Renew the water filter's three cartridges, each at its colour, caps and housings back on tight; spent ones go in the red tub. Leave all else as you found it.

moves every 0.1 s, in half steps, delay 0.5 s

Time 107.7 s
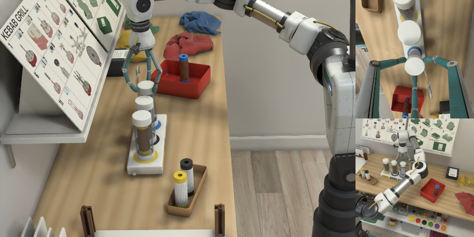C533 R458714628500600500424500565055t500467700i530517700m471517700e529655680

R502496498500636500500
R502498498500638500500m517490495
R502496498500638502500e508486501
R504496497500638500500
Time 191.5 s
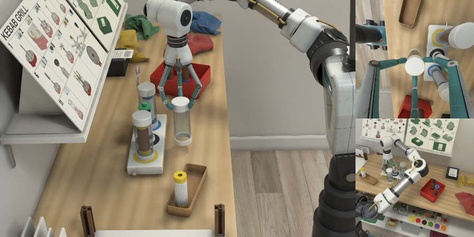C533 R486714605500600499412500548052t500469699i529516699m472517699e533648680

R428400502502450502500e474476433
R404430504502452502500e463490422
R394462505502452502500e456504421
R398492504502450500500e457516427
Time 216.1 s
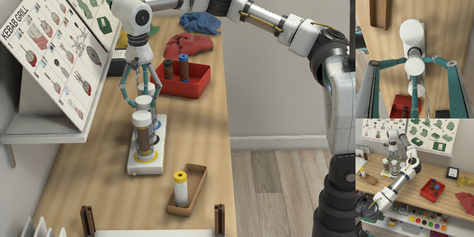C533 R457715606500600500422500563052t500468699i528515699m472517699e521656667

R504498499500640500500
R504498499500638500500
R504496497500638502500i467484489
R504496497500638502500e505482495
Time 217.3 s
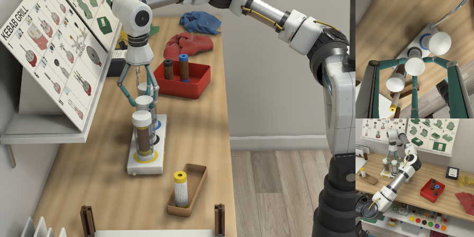C533 R457715606500600500599500514051t500469698i528516699m472516699e524648665

R501498496500632500500e507480489
R501496496500620502500
R504496497500602502500
R504496497500584500500i464489489m527478490
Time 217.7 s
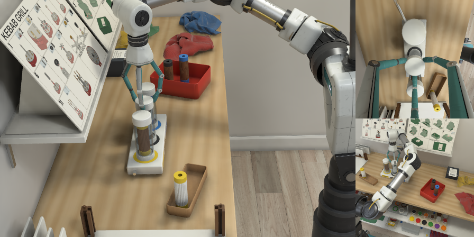C533 R457715606500600500579500438051t500469698i528516699m472516699e525645665

R504496497500560500500i463491488m526477490
R505496495500536500500i460495488m522472490
Ri459498488m520468490
Ri458501488m520466489
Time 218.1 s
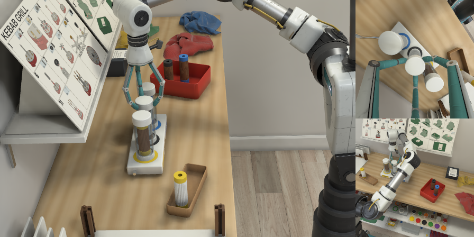C533 R457715606500600500517500401051t500469698i530513699m474518699e527641663

Ri458502488m520464489
Ri458504488m519463488
Rt500517496i469498492m519475492
Rt500506499i490500499m506491499
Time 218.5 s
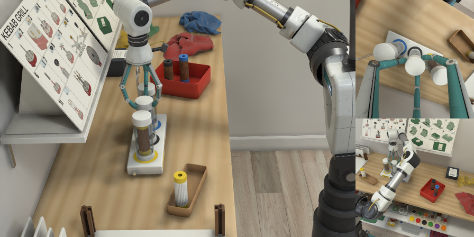C533 R457715606500600500486500401051t500469698i531508699m477523699e527640663

Rt500499500i501500500m499500500
Rt500499500i501502500m499500500
Rt500499500i501503500m498500500
Rt500499500i501503500m498501500
Rt500495500i504504500m493502500
Rt500493500i503507500m492499500
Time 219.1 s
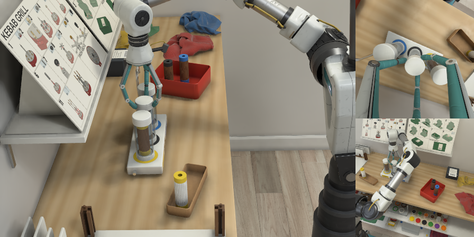C533 R457715606500600500485500401053t500468698i532507699m477524699e527639663

Rt500495500i501507500m493497500
Rt500499501i499506501m496496500
hold
hold
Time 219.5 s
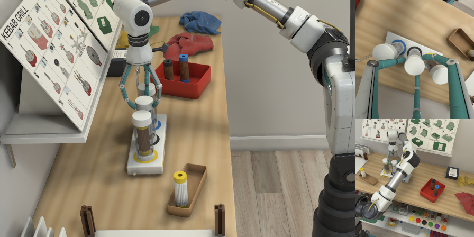C533 R457715606500600500484500401058t500465699i534510699m474525699e527639662

Rm499499500
hold
R502496498
R502488498
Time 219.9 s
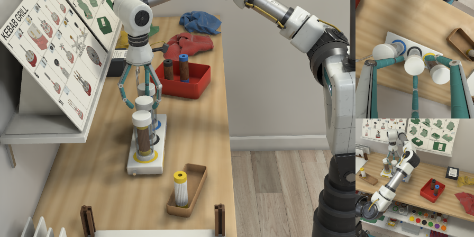C533 R457715606500600500483500401068t500459699i536519700m466521699e527639662

R502478498
R502468498
R503460495500502500500
R502446486500514500500
R501436467500528500500
R501448433502538500500
R499472405502542500500
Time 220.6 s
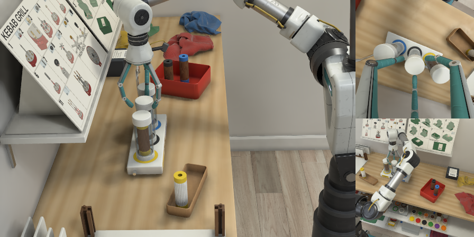C533 R457714606500600500483500401068t500460700i535520700m465520699e528639662

R497510391500542500500
R496538400500540500500
R500558431500528500500
R501564464
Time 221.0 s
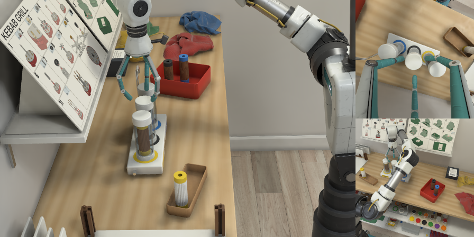C533 R457706604500600500477499403068t500460700i535520700m465520699e528636660

R503550490
R502532498
hold
hold
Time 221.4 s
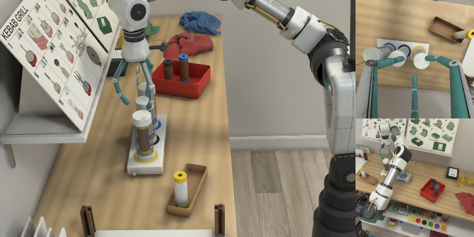C533 R457705589500600500454500411068t500460700i535520700m465520699e525635647

hold
hold
hold
Rt500505500i495498500m504498500
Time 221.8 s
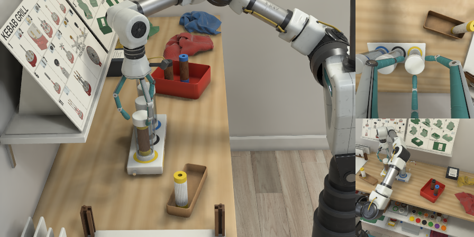C533 R457715584500600501449501414068t500460700i535520700m465520699e522638645

R504498497500498500500
Rt500505500i495497500m504498500
R504498497500496500500t500505500i495497500m504498500
Rt500505500i495497500m504497500
R504498497500496500500t500500499i499499500m504497500
Rt500506499i493496498m507496499
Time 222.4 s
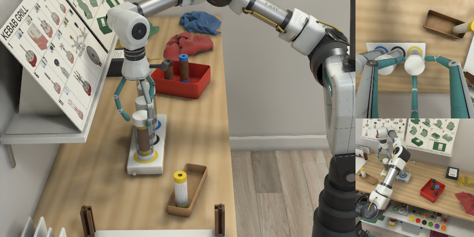C533 R457715584500600500449500414063t500463700i533519700m467519700e522638645

R502498498500496502500t500515496i482489494m517491495
R502498498500490502500t500523494i472484490m527485491
R502496498500482500500t500524493i472483490m529484490
R502496498500472500500t500523494
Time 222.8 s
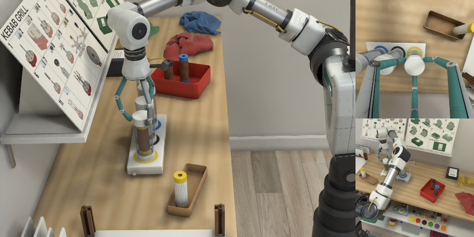C533 R457715584500600500450500413055t500466700i529517700m470517700e522638646

R502496498500464500500i474481490e495504497
R500496498500454500500m530487490
R500496498500444500500i477478491m532488490
R500496498500428500500
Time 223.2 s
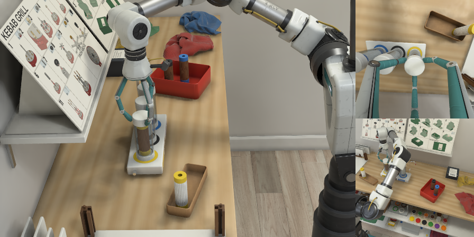C533 R457716584500600500454500411051t500468699i526516699m471516699e522638646

R500496498500412502500
R499496496500392500500
R501496496500376500500
R501496496500366500500
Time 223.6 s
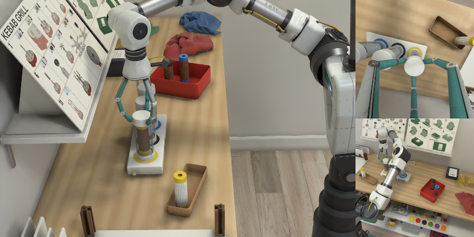C533 R457716584500600500472500404051t500468699i524518699m469514699e522639646

R503496495500360500500i472482490m527484491
R504496497500360502500
R503496495500360502500e490518503
R503496495500360500500
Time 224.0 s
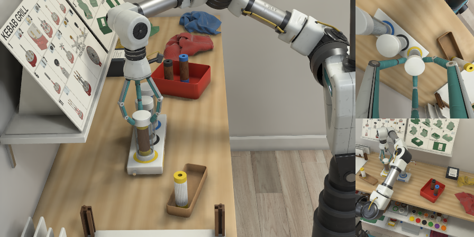C533 R457715584500600500524500403051t500468699i528515699m473517699e521641647

R503496495502360500500
R501496496500360500500
R504496497500358500500i471483490m526483491
R504496497500358500500
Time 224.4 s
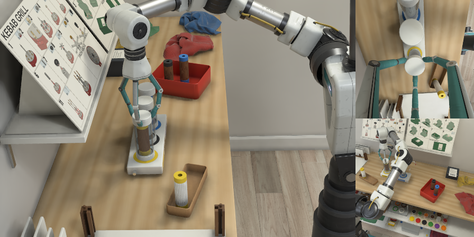C533 R457715584500600500586500449051t500468699i528515699m473517699e519645649

R503496495500360500500e494516503
R503496495500360500500
R504496497500360500500
R504496497500360500500
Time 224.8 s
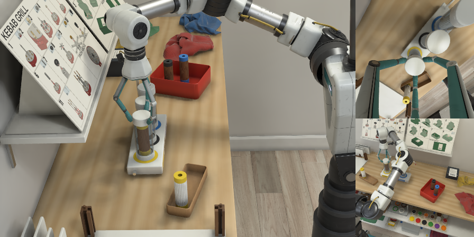C533 R457715584500600500596500527051t500468699i528515699m473518699e518648649

R504496497500360500500
R504496497500360500500m526482491
R504496497500360500500
R504496497500360500500e496512503
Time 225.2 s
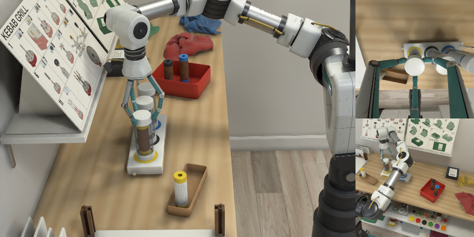C533 R457715584500600500546500589051t500468699i528516699m473517699e517651650

R504496497500360500500
R504496497502360500500
R504496497502360500500
R504496497502360500500
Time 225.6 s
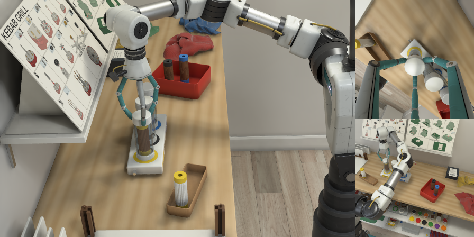C533 R457715584500600500467500594051t500468699i527516699m472517699e516653650

R504496497500366500500
R502496498500404500500
R502496498500448500500
hold
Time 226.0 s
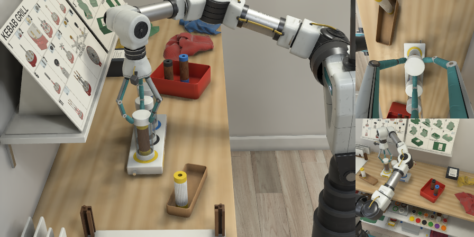C533 R457715584500600500409500541051t500468699i527516699m472517699e516655651

hold
hold
hold
Rt500511498i486491496m514491496
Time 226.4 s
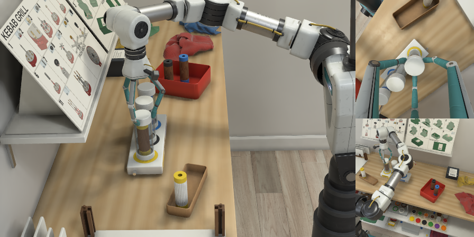C533 R457715584500600500403500474051t500468699i527516699m472516699e515657651

R502496498500504500500t500501500i500500501m500500501
R502496498500514500500t500499500i501500500m499500500
R504498497500530500500t500499500i501501500m499501500
R504498497500566500500t500499499i501501499m499500499
R504498497500602500500t500498500i501501500m498500500
R502498498500628500500i501501500m499500500e506484497
R502498498500638500500t500499500
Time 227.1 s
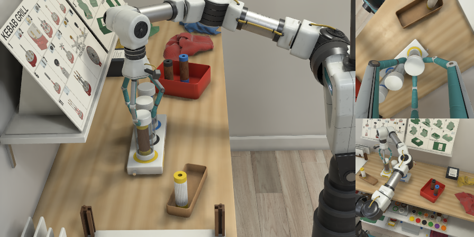C533 R457715584500600500404500471053t500467699i528516700m471517699e515658651

R502498498500642500500i502501500
R502496498500642500500
R504496497500642500500t500500501
R502498498500642500500t500499501
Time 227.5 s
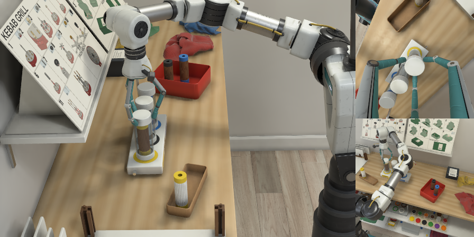C533 R457715584500600500400500502058t500465699i530517700m469518699e515657651

R502498498500642500500
R502498498500642500500
R502498500500642502500e504486497
R504498497500642500500
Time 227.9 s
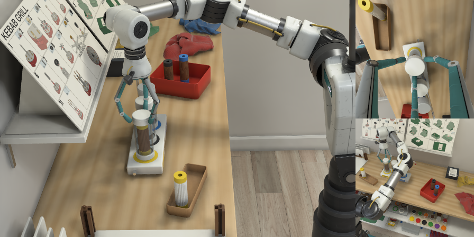C533 R457715584500600500433500574060t500464699i531518700m468518699e516654650

R504498497500642500500
R504498497500642500500
R502498498500642500500e505482493
R502496498500642500500
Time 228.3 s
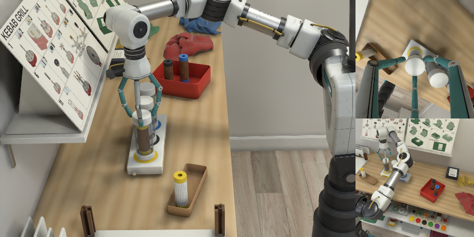C533 R457715584500600500508500600061t500463700i532518700m468518699e516653650

R502496498500642500500
R502498498500642500500
R502498498500642500500
R504498497500642500500
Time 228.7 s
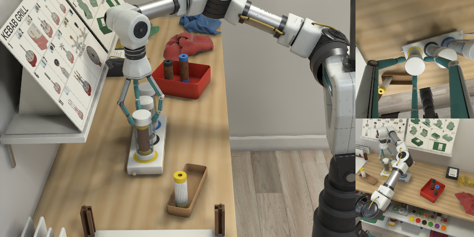C533 R457715584500600500579500562061t500463700i532518700m468518699e517650650

R504498497500642500500e509478491
R502498498500634500500
R502498498500596500500
R502496498500552500500
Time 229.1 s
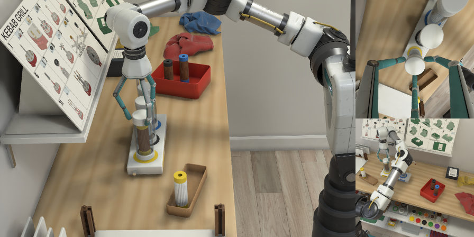C533 R457715584500600500599500484061t500463700i532518700m468518699e519647649

hold
hold
hold
hold
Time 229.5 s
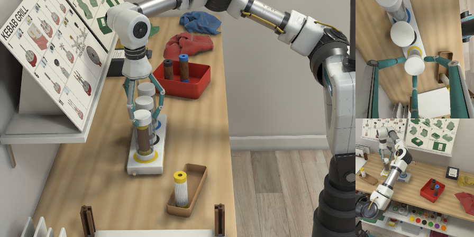C533 R457715584500600500556500417061t500463700i532518700m468518699e520643648

Rt500505500i495497500m504498500
R502498498500498500500
R502498500500490500500t500501500i495497500m504498500
R502498498500480500500t500502500i498499500m501499500
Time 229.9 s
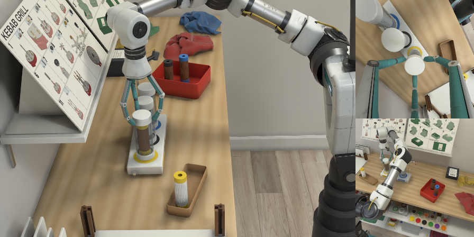C533 R457715584500600500536500407061t500463700i532518700m468518699e521642647

R502498498500458500500t500507498i492495498m507496498
R502498498502432500500t500513497i486490496m515492496
R502498498502404500500t500515496i482487494m519491495
R504498497500382502500
R504498497500370500500
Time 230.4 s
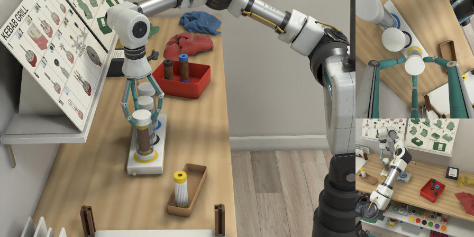C533 R457715584500600500538500408055t500465700i529517700m471517700e521642647

R504498497500366500500i483487495
R502496498502364500500
R502496498500364500500
R502496498500364500500e494516503
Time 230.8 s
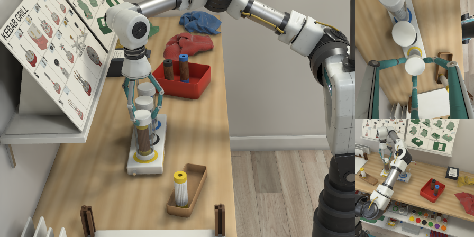C533 R457715584500600500572500431052t500468699i528517700m472516699e520644648

R502496498500364500500
R502496498500364502500
R502498498500364502500i484486495
R502496498500364500500
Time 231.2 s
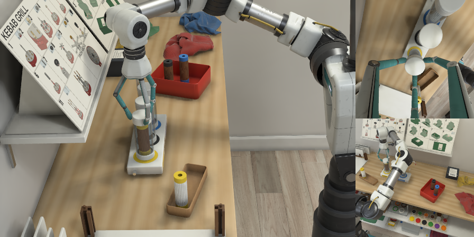C533 R457715584500600500600500501052t500468699i528517699m472516699e518647649

R502496498500364500500
R502498498500364500500
R502496498500364500500e496512503
R502496498500364500500
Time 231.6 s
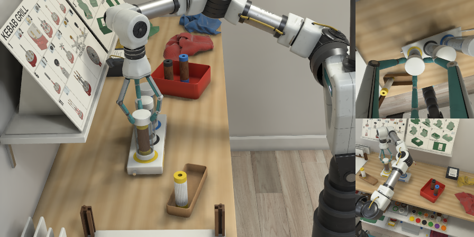C533 R457715584500600500570500571052t500468699i528517699m472516699e518650649

R501496496500364500500i483485495m518492496
R501498496500364500500
R502498498500362500500
R501496496500362500500
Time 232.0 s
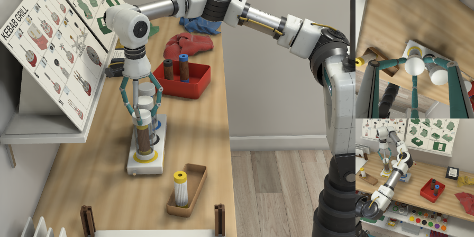C533 R457714584500600500499500600052t500467699i528517699m473516699e516653650

R501496496500364500500
R501498496500364500500
R503498495500372500500
R503498495500406500500
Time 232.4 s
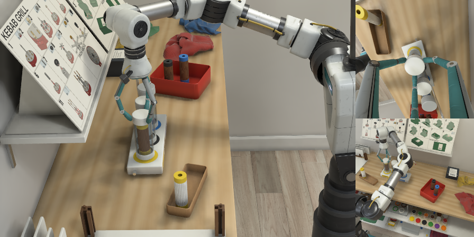C533 R457714584500600500428500570052t500467699i528517699m472516699e516654650

Re499498496
hold
hold
hold
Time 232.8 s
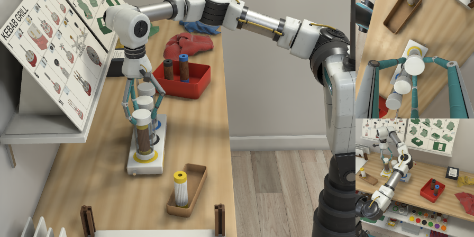C533 R457714585500600500400500498052t500467699i528516699m473516699e515657650

hold
Rt500507499i492493498m509496498
R503498495500504500500t500501500i500500501m500500501
R503498495500514500500t500499500i501500500m499500500
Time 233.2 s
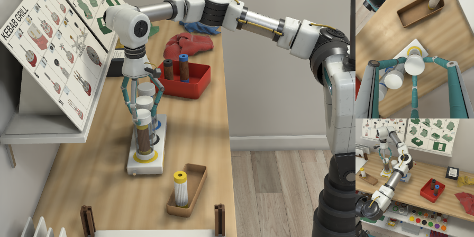C533 R457714584500600500405500467052t500467699i528516699m473516699e515657651

R504498497500530500500t500499500i501501500m499501500
R502498498500566500500t500498500i502501500m499501500
R502498498500604500500i502501500m499500500
R502498498500630500500e504490499
R504498497500640500500t500501500
R502496498500642500500t500501500
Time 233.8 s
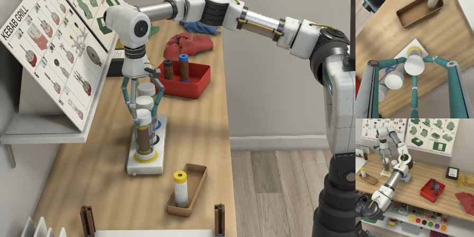C533 R457714584500600500404499471056t500465699i529517700m471517700e515657651

R502498498500644500500
R502496500500644500500
R504498499500644500500e504486497
R504498497500644500500
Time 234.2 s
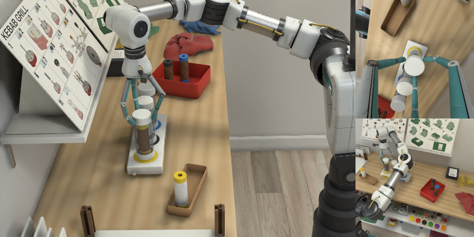C533 R457714584500600500404500528059t500464699i531518700m469518700e515656650

R502498498500644502500t500499500i501500500m499500500
R502498498500644502500
R502498500500644502500m499501500
R504496497500644500500e506486497
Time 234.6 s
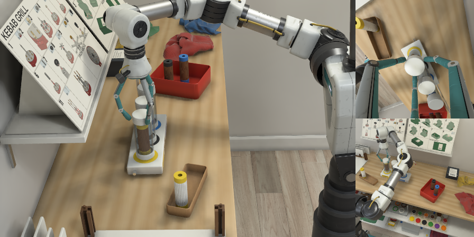C533 R457714584500600500456500590059t500465699i531518700m469518700e516654650

R504498497500644500500
R502498498500644500500
R502498498500644500500
R502498498500644500500
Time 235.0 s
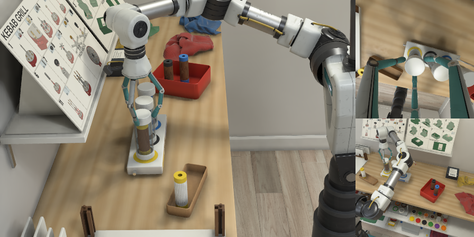C533 R457714584500600500537500593060t500464699i532518700m469518700e517651650

R502498498500644500500e507482493
R502496498500644502500
R504496497500644502500
R504498497500642500500
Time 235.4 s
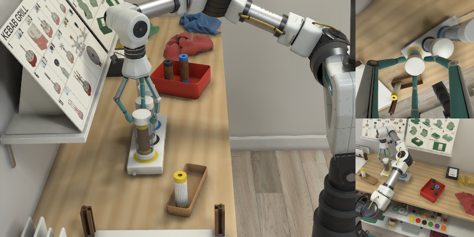C533 R457714584500600500594500534060t500464699i532518700m468519700e518649649

R504498497500636500500
R502498498500598500500
hold
hold
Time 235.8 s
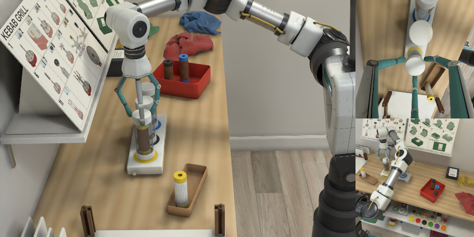C533 R457714584500600500588500453060t500464699i532518700m468519700e519646649

R502500498500504500500
hold
R502498498
Rt500504501i495497500m504497500
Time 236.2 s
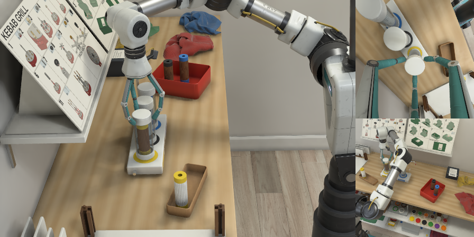C533 R457714584500600500538500407060t500464699i532518700m468519700e520643648

R502498498500498500500
R504498497500494500500t500505500i495497500m505497500
R502498498500486500500t500502499i497499499m502499499
R502498498500470500500t500507498i491495497m508496498
R502498498500446500500t500513497i485490496m516492496
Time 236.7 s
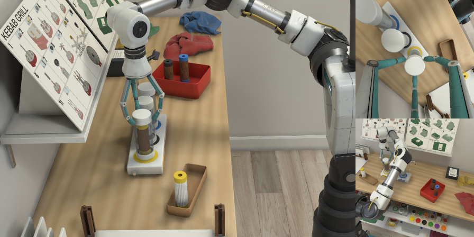C533 R457714584500600500534500406060t500464699i532518700m468519700e521642647

R502498498500418500500t500515497i482488495m519490495
R502496498500392500500e492516503
R504496497500374500500t500514497i482487495
R504496497500366500500
